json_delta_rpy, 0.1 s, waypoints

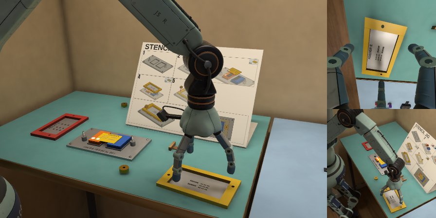R 485 -118 58, -1 0 -100, 94 35 -1, 132, tips 0 -75 147, 64 37 147, -64 37 147. Base. Camera 187 -675 457, 33 87 -38, 93 -36 -2

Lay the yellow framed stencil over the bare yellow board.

{"arm": {"position": {"x": 15.0, "y": -28.2, "z": -16.3}, "rotation": {"roll": 0.2, "pitch": -0.5, "yaw": -11.8}, "thumb": {"thumb_x": 0.0, "thumb_y": 1.1, "thumb_z": 0.1}, "index": {"index_x": 0.5, "index_y": 0.2, "index_z": -0.1}, "middle": {"middle_x": -0.5, "middle_y": 0.2, "middle_z": -0.1}}, "base": {"forward": 0.4, "left": 0.3, "turn_left": 0.0}}
